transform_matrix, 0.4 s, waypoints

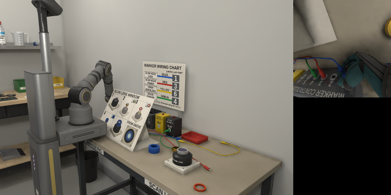R 464 74 43, 43 -90 -9, 0 10 -99, 4, tips 15 27 91, 16 49 92, 6 37 53. Base. Camera -477 -1249 531, 62 75 -21, 77 -64 0
matrix: -0.903 0.000 0.429 0.464 -0.427 0.102 -0.899 0.074 -0.044 -0.995 -0.092 0.043; gripper: 0.004; thumb: 0.015 0.027 0.091; index: 0.016 0.049 0.092; middle: 0.006 0.037 0.053
base: 0.000 0.000 0.000

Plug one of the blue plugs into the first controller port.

matrix: -0.907 0.003 0.422 0.472 -0.419 0.105 -0.902 0.075 -0.047 -0.995 -0.093 0.043; gripper: 0.000; thumb: 0.015 0.047 0.079; index: 0.019 0.030 0.078; middle: 0.006 0.037 0.052
base: 0.000 0.001 0.000
